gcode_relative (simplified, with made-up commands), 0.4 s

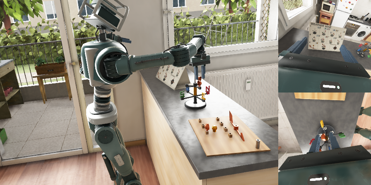R 540 -133 207, 1 -4 -100, -100 -6 -1, 31. L 275 556 370, 95 -7 -29, -7 -100 0, 110. Base. Camera -75 -1347 612, 19 92 -33, 97 -23 -9

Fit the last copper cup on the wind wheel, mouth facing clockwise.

T1 G91 G1 X-31.5 Y-84.4 Z-24.5 A-5.0 B0.0 C-5.0 S31.2
